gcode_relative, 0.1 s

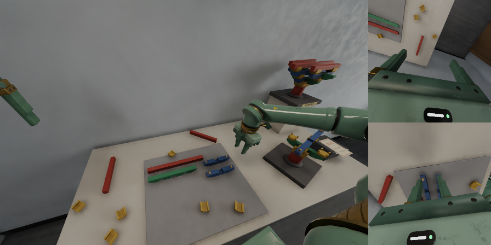R 397 -439 135, -1 0 -100, -100 5 1, 36. L 471 249 440, 0 0 -100, 0 100 0, 110. Base. Head -23 38. Camera 141 -34 599, 73 -31 -62, -39 -92 0

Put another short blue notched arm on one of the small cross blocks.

T1 G91 G1 X6.5 Y19.3 Z-9.8 A-0.1 B-0.4 C-0.8 S36.1
